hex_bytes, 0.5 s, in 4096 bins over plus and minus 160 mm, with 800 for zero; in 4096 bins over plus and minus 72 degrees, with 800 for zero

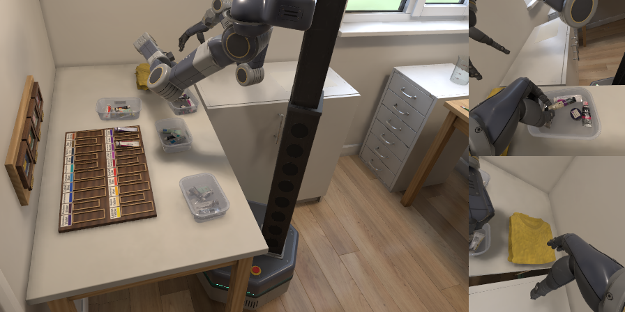R -123 651 1536, 0 100 0, -97 0 23, 96, tips 15 -12 123, 21 106 124, 4 106 125, -13 107 122, -28 104 102. L -162 734 1328, 15 98 -13, -66 0 -75, 1, tips 16 -34 124, 16 -57 126, 6 -44 67, -10 -42 60, -22 -40 54. Base. Camera 804, 6 63 78, 100 -9 0

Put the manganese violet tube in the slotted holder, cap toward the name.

8008008008008008000008008008008008008008008008008008008008008008008F4C587008567DC63EFFF800800800800800800800800800800800800800800800800800800
